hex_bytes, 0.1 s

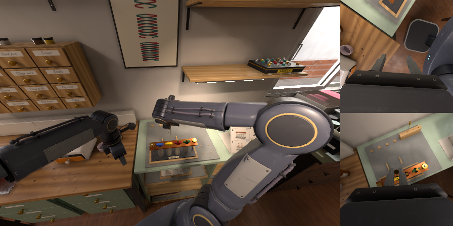R 3 439 448, 12 82 55, 98 0 -21, 12. L -224 494 283, 0 100 -1, 60 0 -80, 60. Base. Camera 737, 0 63 77, 100 0 0

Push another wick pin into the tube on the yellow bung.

7B17FA818800800800EB67FC7FD801800800800744800800800
